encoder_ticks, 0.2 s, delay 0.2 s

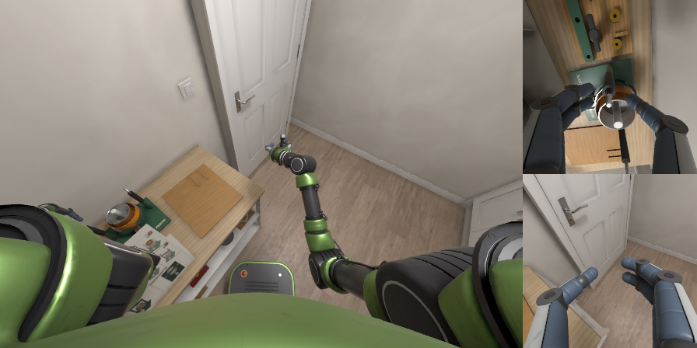R joints -12 4 109 38 -56 71, 660 -56 298, 87 3 -49, 5 -100 1, 33, tips 0 -26 145, 12 24 147, -12 25 146. L joints 74 20 95 23 -81 146, 269 738 224, 0 1 -100, 79 61 0, 46, tips 0 32 146, 12 -31 147, -12 -31 147. Torso joints 757. Base. Head 2 58. Camera 102 5 929, 53 2 -85, 3 -100 0
1907,2099,3287,2484,1406,2859,33,0,-26,145,12,24,147,-12,25,146,2895,2273,3129,2309,1124,3715,46,0,32,146,12,-31,147,-12,-31,147,757,0,0,2048,2070,2708

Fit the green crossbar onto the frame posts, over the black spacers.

1907,2098,3287,2484,1406,2859,33,0,-26,145,12,25,146,-12,25,146,2899,2356,3210,2312,953,3778,46,0,32,146,12,-31,146,-12,-31,146,757,0,0,2048,2070,2708
